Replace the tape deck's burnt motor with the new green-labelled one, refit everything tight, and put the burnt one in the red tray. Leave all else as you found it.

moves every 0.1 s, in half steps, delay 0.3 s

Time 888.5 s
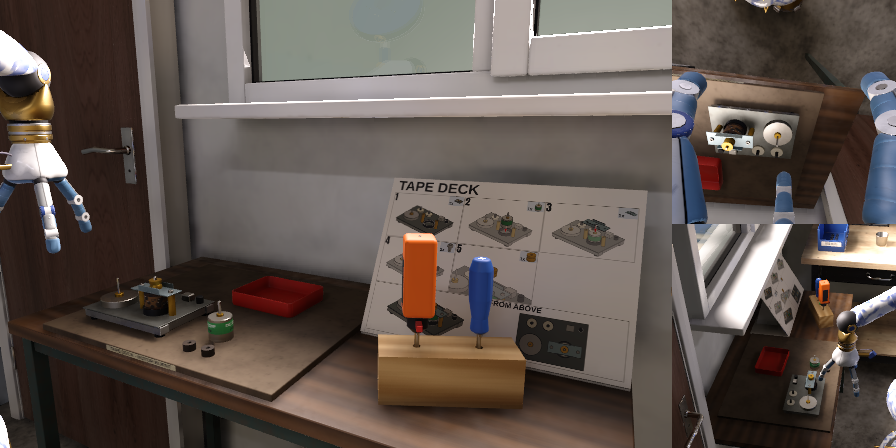C513 R381549449500600501438499578142t500418647i571541647m429541647e375462371

hold
B503499500
B510495500
B519490500
B528486499
B535483499
B540480500
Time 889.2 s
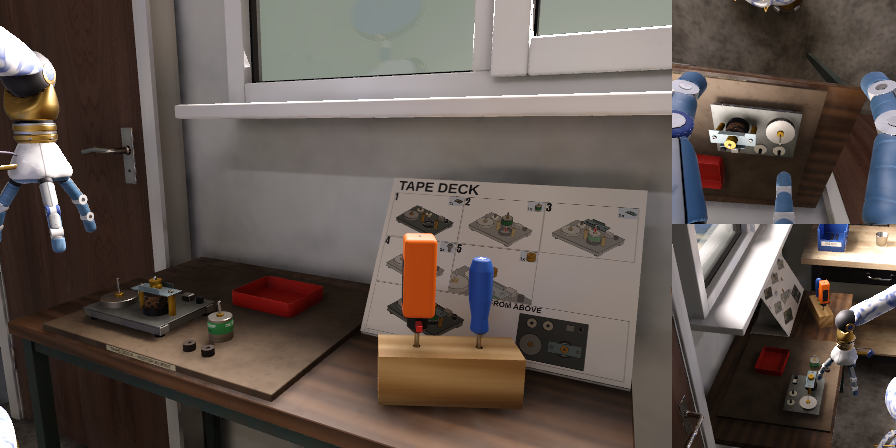C513 R386549450500600501438500578142t500418647i571541647m429541647e380462372

B543478500
B544478499
B541480499
B538482500
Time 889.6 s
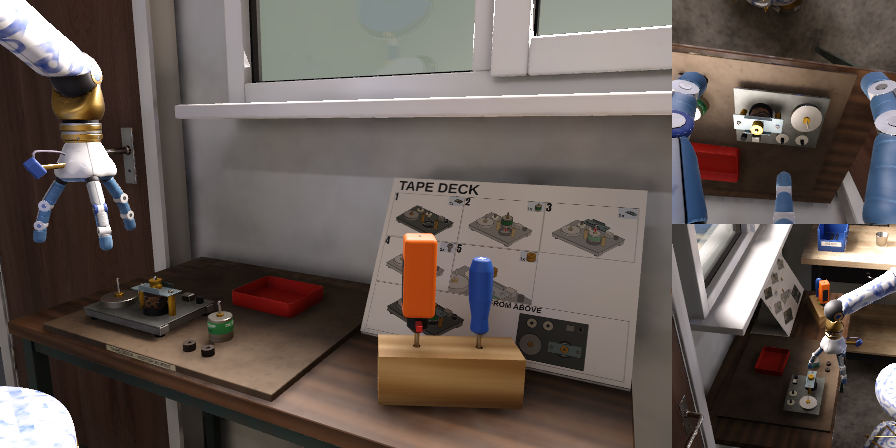C513 R405549454500600501438499578142t500418647i571541647m429541647e399462376

B532484500
B523488500
B513493500
hold
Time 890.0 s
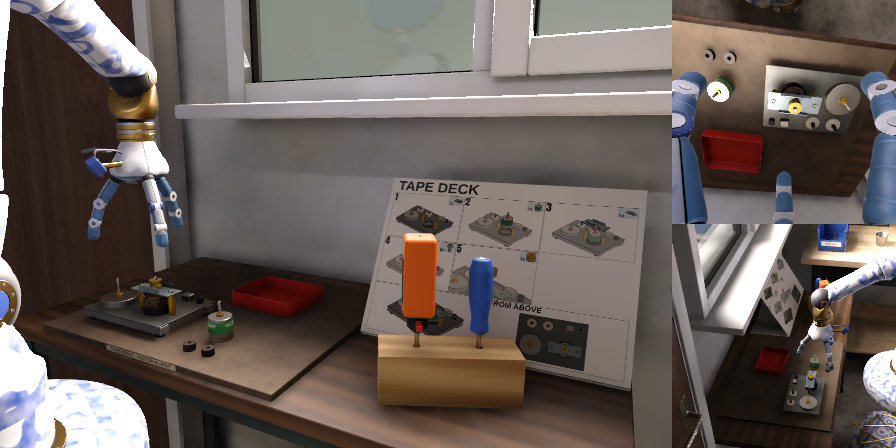C513 R423549458500600500438499578142t500418647i571541647m429541647e417462380

hold
hold
hold
hold
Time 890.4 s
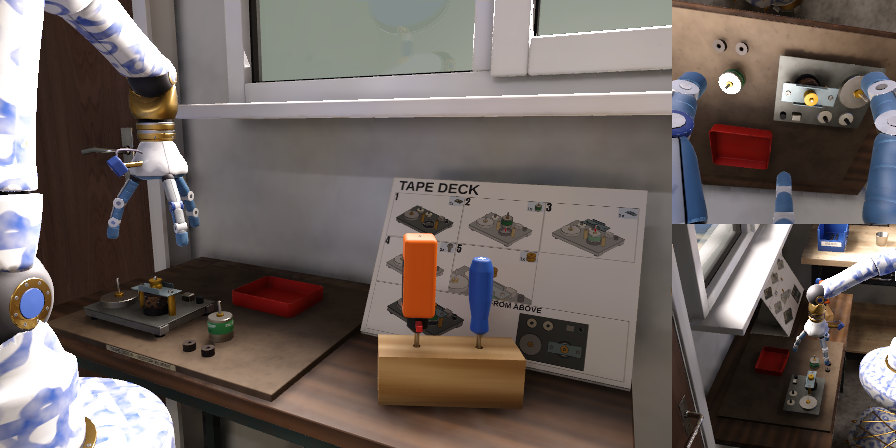C513 R426549458500600500438499578142t500418647i571541647m429541647e420462380

hold
hold
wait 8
R498502501500506500500t500504500i496498500m504498500
R495506504500514500500t500510500i492495500m508495500
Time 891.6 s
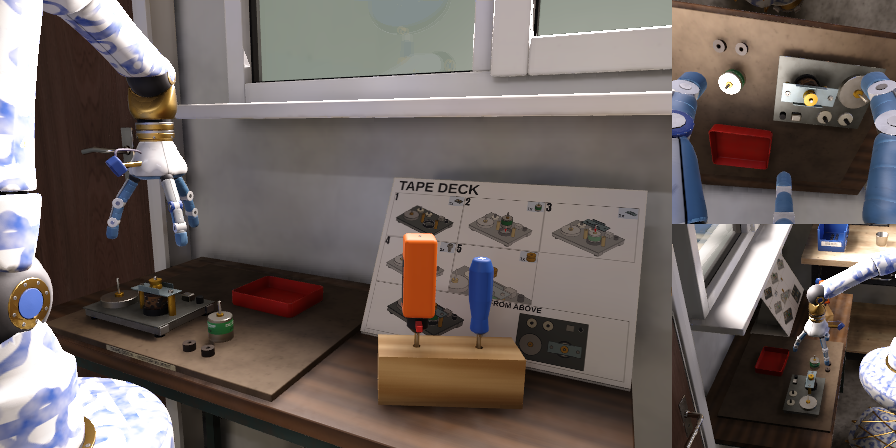C513 R426549458500600500438499578142t500418647i571541647m429541647e420462380

R493510508500522500500t500512500i490494500m510494500
R490512510500526500500t500510500i491495500m509495500
R490514510500530500500t500507500i491495500m509495500
R490516510500532500500t500506500i491495500m509495500
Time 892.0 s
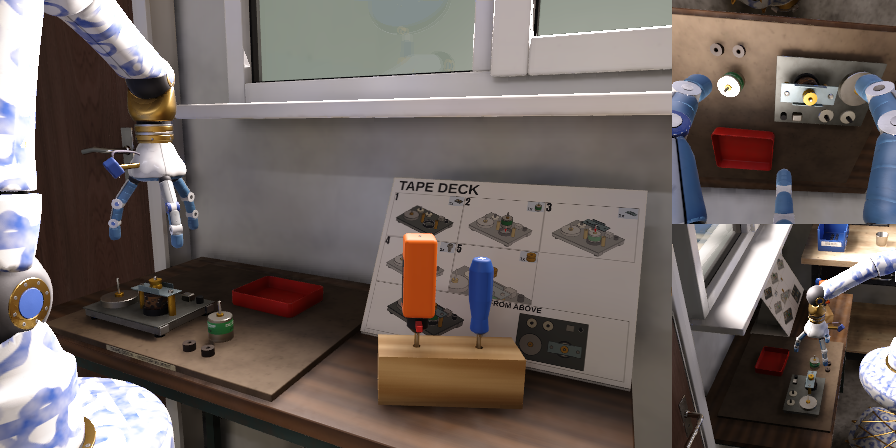C513 R425551459500600500446500584130t500427647i563536647m437536647e420462381

R488516511500534500500t500505500i491495500m509495500
R488516511500534500500t500506500i491495500m509495500
R490520513500532500500t500507500i491495500m509495500
R488522514500532500500t500508500i491494500m509494500
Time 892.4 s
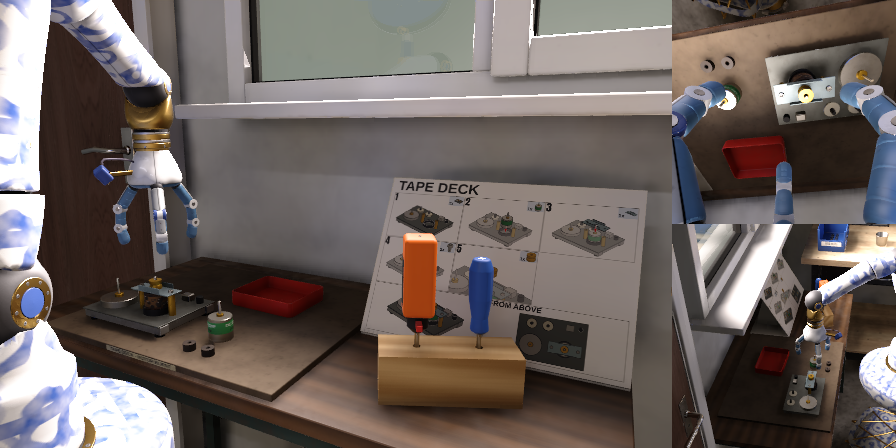C513 R423554462500600500468500595108t500436647i553530647m447530647e420463385

R485530513500528500500t500508499i490494499m510494499
R485536513500524500500t500508499i490494495m510494495
R488536514501514502500t500508500i490494491m510494491
R490530510t500508500i489494487m511494487
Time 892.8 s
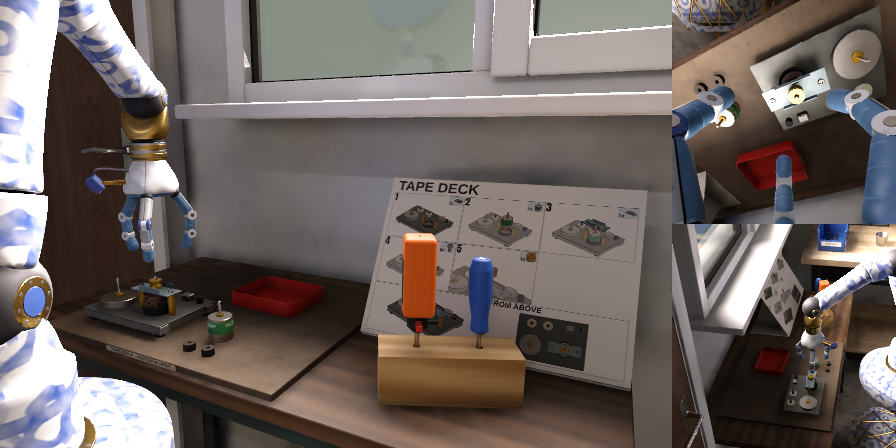C513 R420560465500600499491501600086t500445647i542524647m458524647e420465390

R494516505t500511495i490494490m510494490
R498504501502500499500t500512491i490495494m510495494
Rt500512488i497498498m503498498
Rt500512490i496498499m504498499
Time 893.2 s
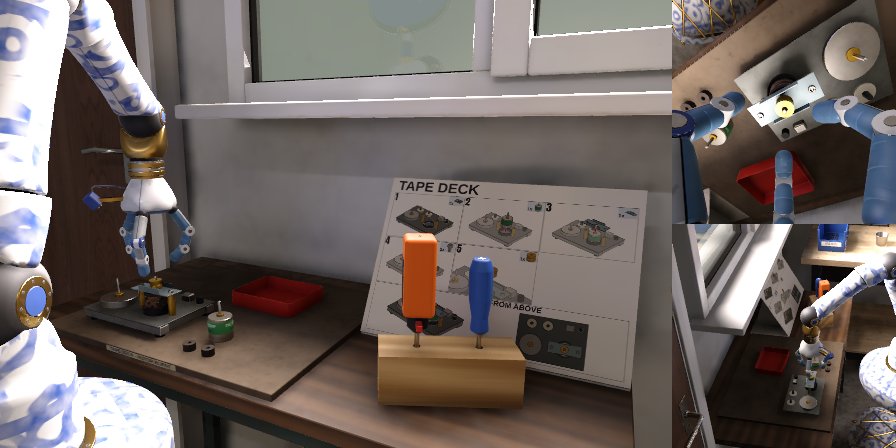C513 R417566467500600499498501600057t500455646i528516635m472516635e420466394

Rt500509495
Rt500507498
Rt500500502i497499499m503499499
Rt500500501i491495495m509495495
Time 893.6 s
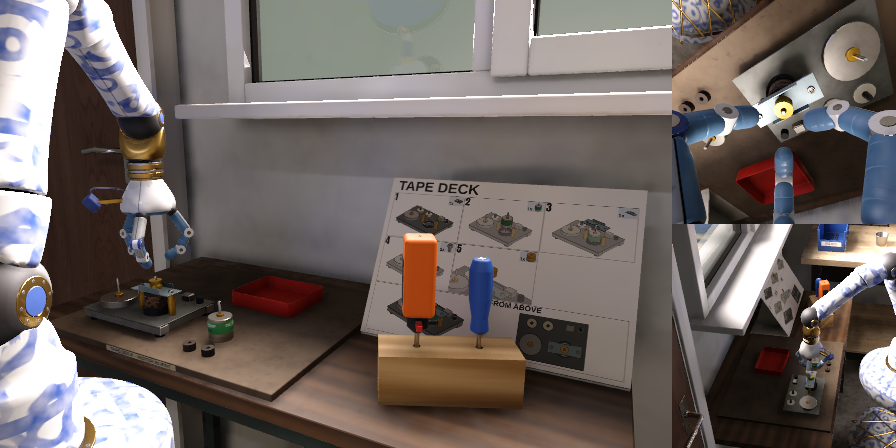C513 R418566467500600500498500600039t500471633i523513633m477513633e420466394

Rt500497499i500500501m500500501
Rt500504498i501500501m499500501
Rt500503499i504502503m496502503
Ri502501501m498501501
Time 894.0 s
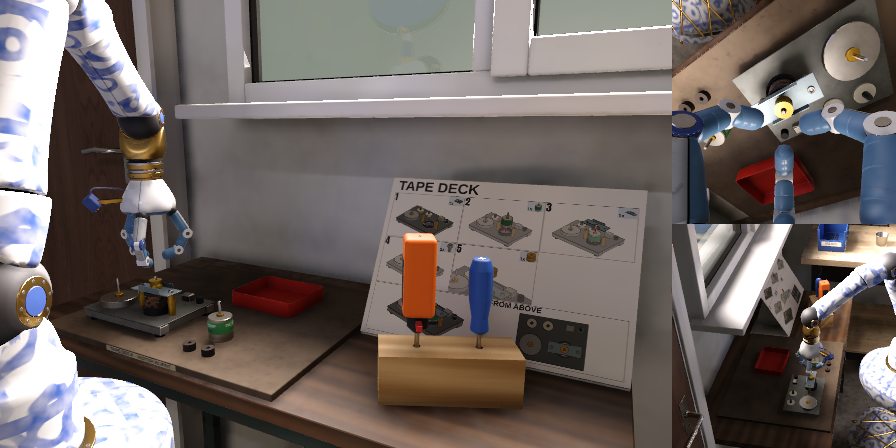C513 R418566467500600500498500600030t500472634i517510630m483510630e420466394

R500508500
R500522500
R501534502
R502538499
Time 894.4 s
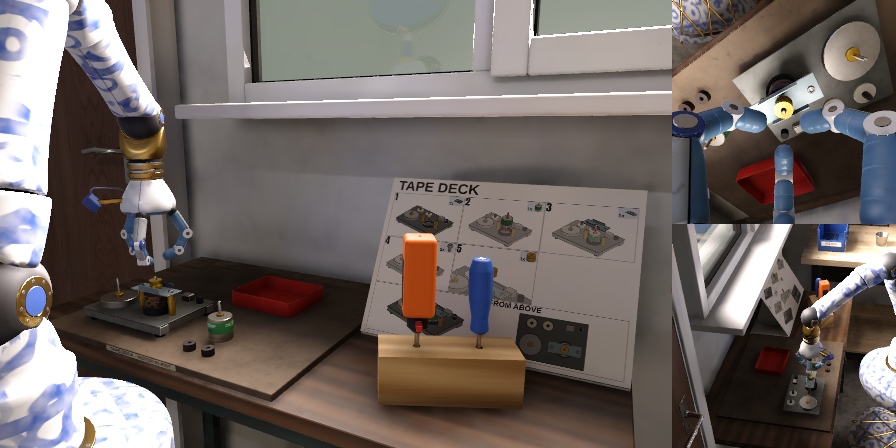C513 R418567467500600500498500600034t500475633i521512633m479512633e420466394

R502534499501498502500
R500526500
R500516500500500500500
R500506500
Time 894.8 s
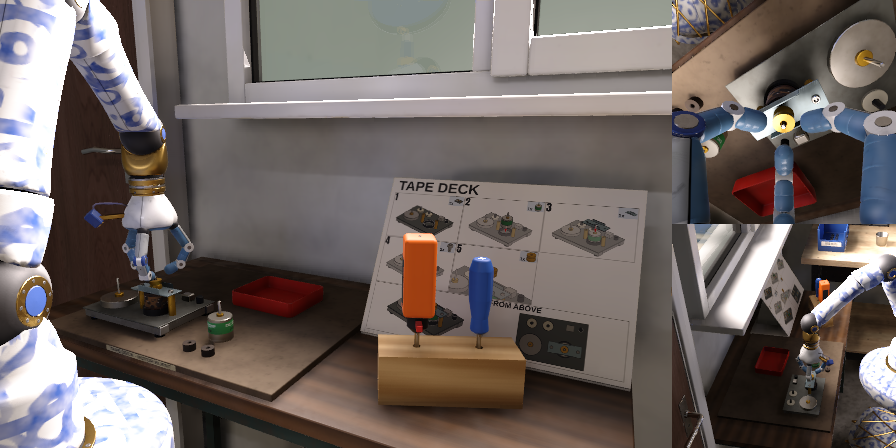C513 R418574467500600500497500600034t500475633i521512633m479512633e420468397

hold
Rt500503500i497499500m503499500
Rt500506500i496497500m504497500
Ri496497500m504497500
Rt500504500i496497500m504497500
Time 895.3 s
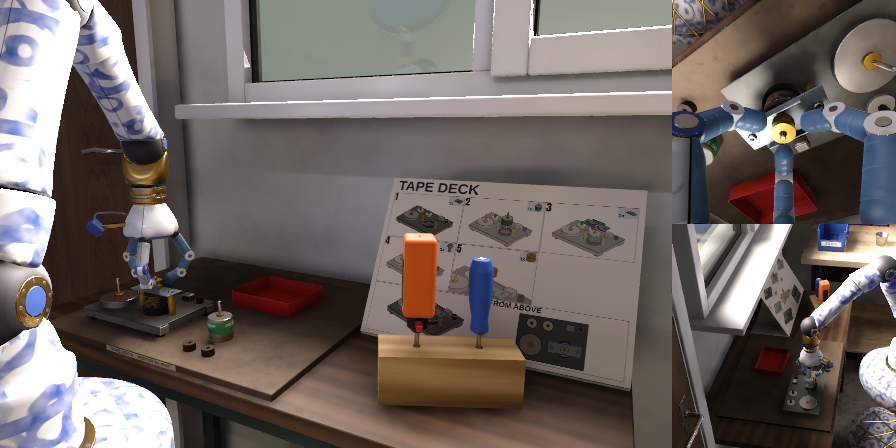C513 R418577467500600500497500600033t500475633i521512633m479512633e420468398

Rt500503500i495498500m505498500
Rt500503500i495498500m505498500
Rt500504500i495498500m505498500
Rt500500499i499499499m501499499
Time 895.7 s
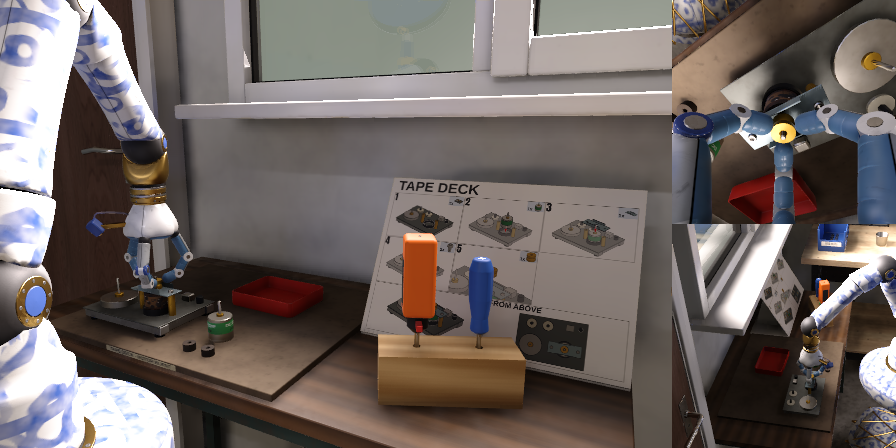C513 R418576467500600500497500600021t500481633i516509633m484509633e420468398

Rt500502497i496497496m504497496
Rt500504496i492495494m507495494
Rt500506496i491495494m509495494
hold
hold
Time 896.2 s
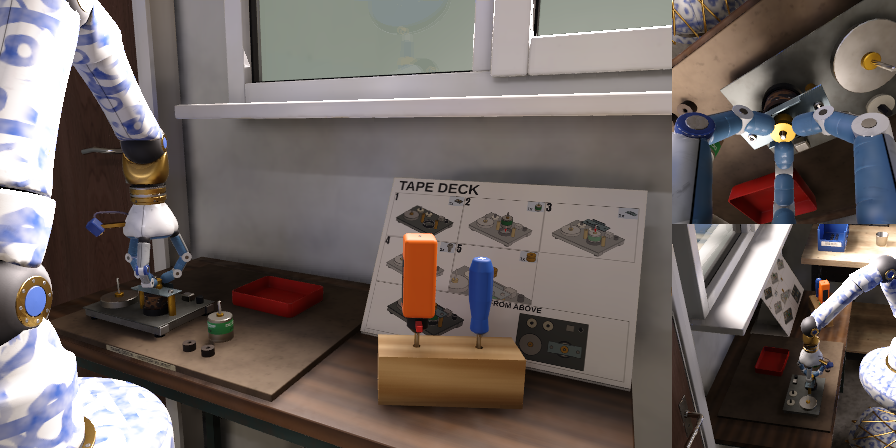C513 R418576467500600500497500600018t500482632i514508632m486508632e420468398

R500486500
R500472500
R502464499
R505464496t500505498i493496496m507496496
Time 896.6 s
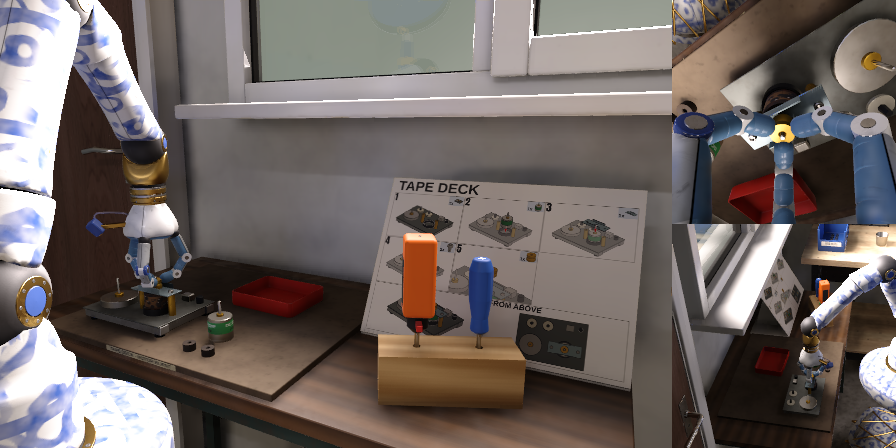C513 R418576467500600500497500600016t500483632i514508632m487507632e420468398

R524468482t500503499i495497497m505497497
R548478464
R570488451t500504498
R582498442
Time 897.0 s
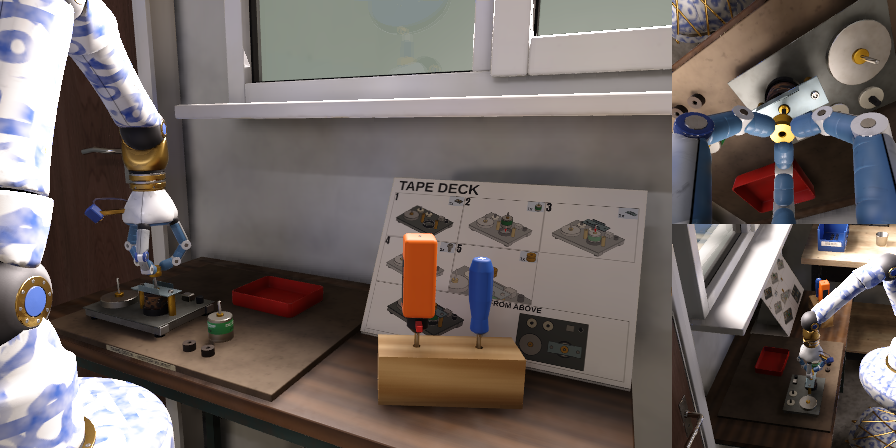C513 R419569466500600500497500600016t500483632i514508632m487507632e421466393

R586500439t500505497i494497496m506497496
R588500437i493496495m507496495
R586502439t500506497i492496495m508495495
R586504439
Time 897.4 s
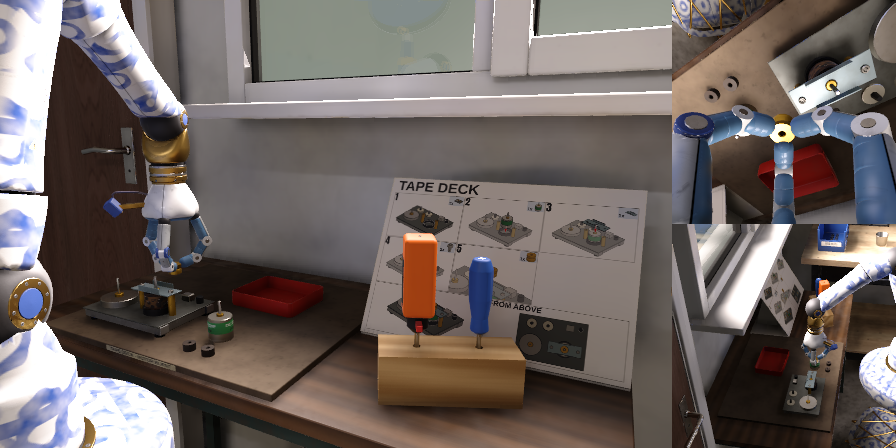C513 R435567455499600501497499600017t500482632i514507632m487507632e423463383

R584516443
R576536449
R553566464
R529588479
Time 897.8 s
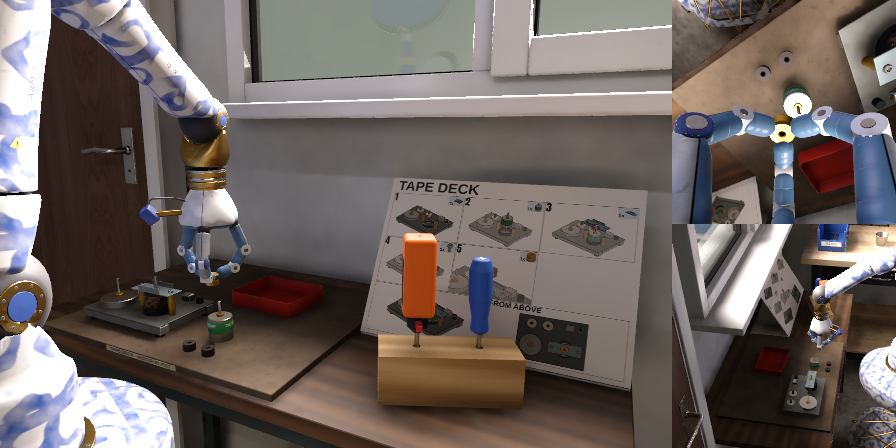C513 R455568441499600501497499600016t500483632i513508632m487507632e426462378

R513588490
R505576496
R500554500
R498530501
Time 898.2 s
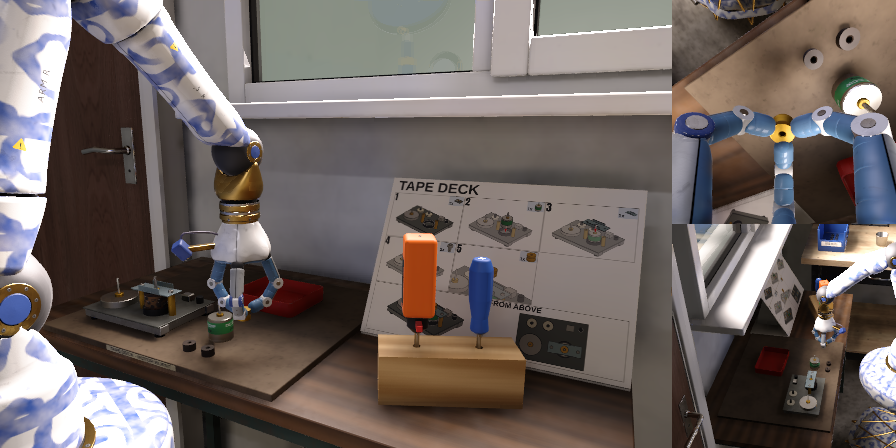C513 R465583434499600500497500600016t500483632i513508632m487507632e432465386

R498514501
R500504500t500503498i495497497m505497496
Rt500501499i498499499m502499499
Rt500499500i501500500m499500500
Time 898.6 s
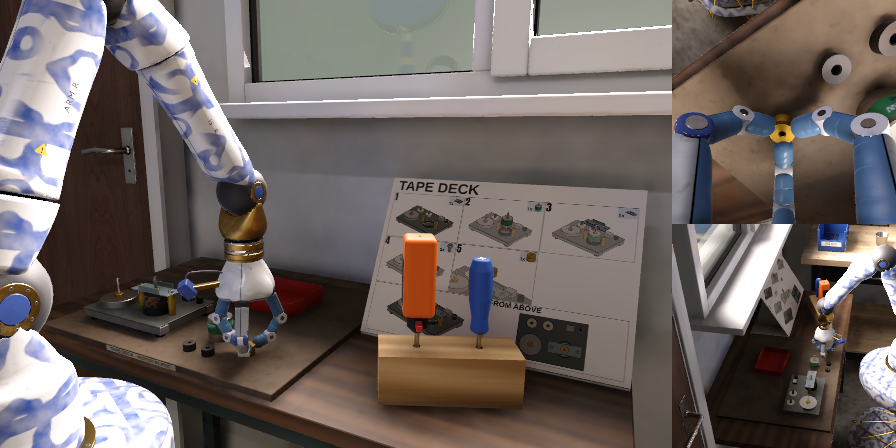C513 R465594434500600500497500600016t500483632i513508632m487507632e436468391

Rt500499500i501501500m499501500
Rt500498500i502501500m498501500
Rt500498500i502501500m498501500
Rt500494501i505503500m494503500
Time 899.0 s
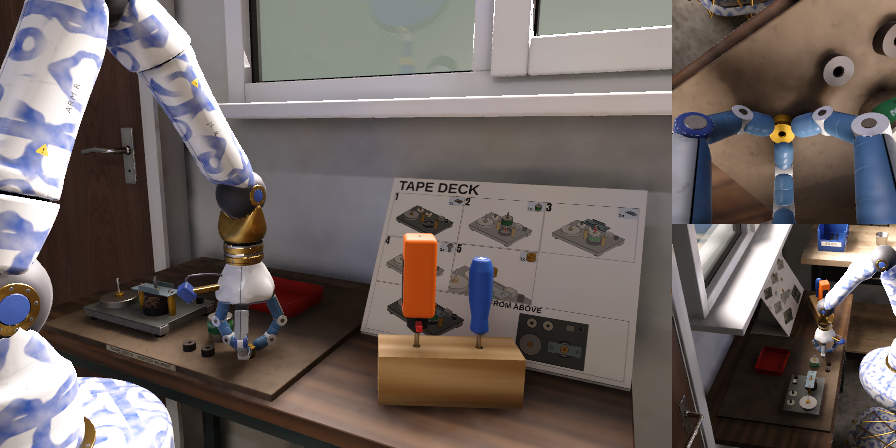C513 R465594434500600500497500600019t500481632i515508632m485508632e436467391

Rt500495500i505503500m495503500
Rt500497500
hold
hold
hold
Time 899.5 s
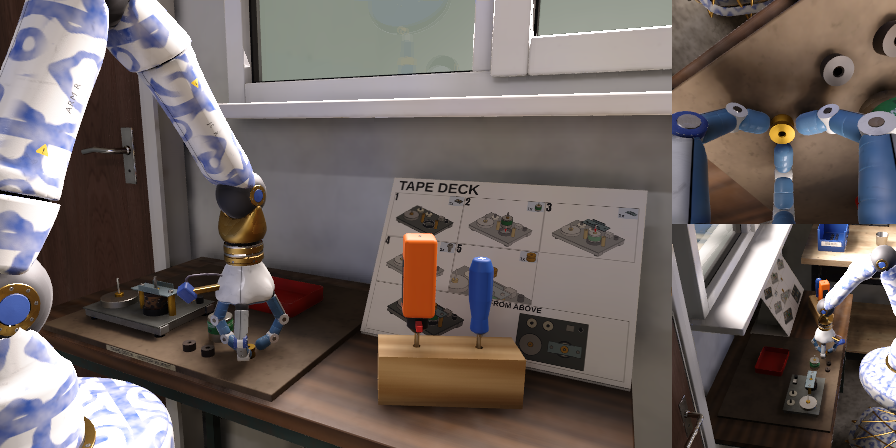C513 R465594434500600500497500600030t500476633i519511632m480511632e436468391

hold
R500480500
R500456500
R505432496501498502500
R514414495498496501500
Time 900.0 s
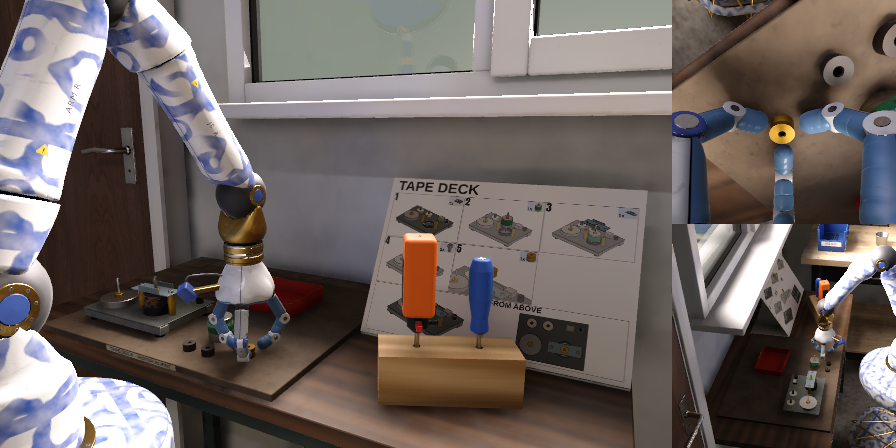C513 R465592434500600500497500600032t500476633i521512632m480511632e435467390

R526408491498492501500
R538406487500490500500
R545410484500488500500
R549410482498486501500
